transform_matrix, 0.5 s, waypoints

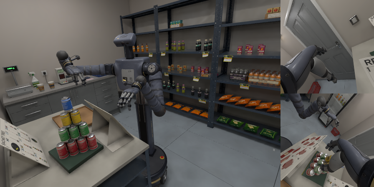R 494 -155 433, 1 0 -100, 12 99 0, 62, tips 15 9 124, 23 85 125, 6 85 125, -10 40 66, -22 39 60. L 538 225 328, 57 0 -82, -82 0 -57, 96, tips 15 12 123, 21 -106 124, 4 -106 125, -13 -107 122, -28 -104 102. Base. Camera 1188 694 694, -82 -45 -34, -45 89 -9
right matrix: -0.993 0.121 0.009 0.494 0.121 0.993 -0.004 -0.155 -0.010 -0.003 -1.000 0.433; gripper: 0.062; thumb: 0.015 0.009 0.124; index: 0.023 0.085 0.125; middle: 0.006 0.085 0.125; ring: -0.010 0.040 0.066; little: -0.022 0.039 0.060
left matrix: 0.000 -0.819 0.574 0.538 -1.000 -0.001 -0.002 0.225 0.003 -0.574 -0.819 0.328; gripper: 0.096; thumb: 0.015 0.012 0.123; index: 0.021 -0.106 0.124; middle: 0.004 -0.106 0.125; ring: -0.013 -0.107 0.122; little: -0.028 -0.104 0.102
base: 0.000 0.000 0.000

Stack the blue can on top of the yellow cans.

right matrix: -0.988 0.157 -0.002 0.468 0.157 0.988 -0.002 -0.160 0.002 -0.002 -1.000 0.434; thumb: 0.015 0.008 0.124; middle: 0.006 0.086 0.125; ring: -0.010 0.040 0.065; little: -0.021 0.039 0.060
left matrix: 0.001 -0.826 0.564 0.538 -1.000 -0.001 0.001 0.224 0.000 -0.564 -0.826 0.327
